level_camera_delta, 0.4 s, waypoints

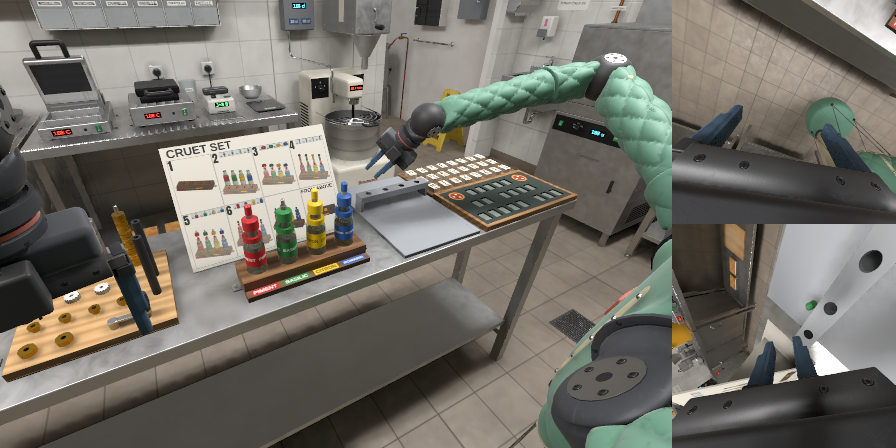R 111 419 941, -60 77 23, 72 64 -27, 25. L -235 259 191, 0 100 0, 77 0 64, 110. Base. Camera 1402, 0 54 84, 100 0 0

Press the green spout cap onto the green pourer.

R497510507495473478500 L500500500500500500500 B500500500
